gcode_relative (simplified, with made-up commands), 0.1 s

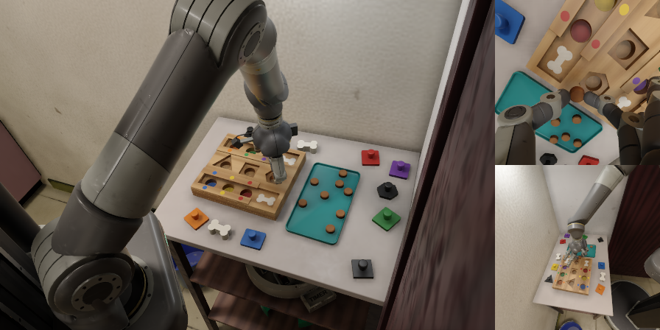R 481 309 93, 0 -2 -100, 19 98 -2, 18, tips 0 -23 175, 30 106 171, 0 19 177, -30 106 171. Base. Camera 234 -392 914, 16 67 -72, 93 -36 -12

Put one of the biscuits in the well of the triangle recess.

G91 G1 X-13.7 Y19.7 Z0.4 A0.3 B0.2 C2.0 S4.0
